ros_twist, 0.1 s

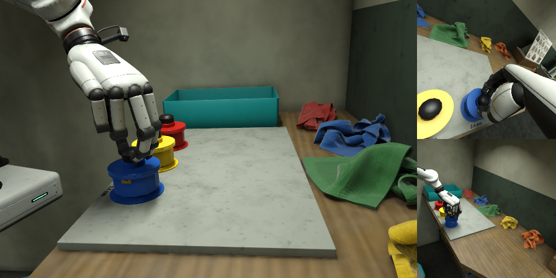R 530 65 903, 0 0 -100, 95 -32 0, 35, tips 22 37 177, 34 94 178, 9 93 179, -14 56 94, -30 56 85. Base. Camera 898 -397 1095, -40 87 -30, 92 40 -5

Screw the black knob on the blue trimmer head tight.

twist: {linear: {x: 0.000, y: 0.000, z: 0.000}, angular: {x: 0.00, y: 0.00, z: 0.00}}
gripper: {position: 0.035}
thumb: {thumb_x: 0.000, thumb_y: 0.000, thumb_z: 0.000}
index: {index_x: 0.000, index_y: -0.016, index_z: 0.000}
middle: {middle_x: 0.000, middle_y: 0.000, middle_z: 0.000}
ring: {ring_x: 0.000, ring_y: 0.000, ring_z: 0.000}
little: {little_x: 0.000, little_y: 0.000, little_z: 0.000}
cmd_vel: {linear: {x: 0.000, y: 0.000}, angular: {z: 0.00}}
